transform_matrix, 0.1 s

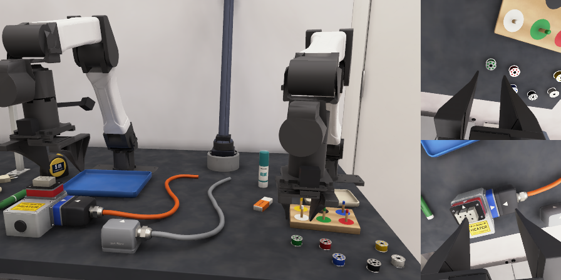R 398 -294 117, -3 3 -100, 7 100 3, 75. L 442 174 59, 0 -1 -100, 2 100 -1, 38. Camera 1026 85 327, -97 -12 -23, -12 99 0
right matrix: -0.997 0.066 -0.028 0.398 0.065 0.997 0.030 -0.294 0.030 0.028 -0.999 0.117; gripper: 0.075
left matrix: -1.000 0.023 0.002 0.442 0.022 1.000 -0.013 0.174 -0.003 -0.013 -1.000 0.059; gripper: 0.038

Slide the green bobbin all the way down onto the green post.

left matrix: -1.000 0.022 -0.002 0.442 0.022 1.000 -0.010 0.172 0.002 -0.010 -1.000 0.054
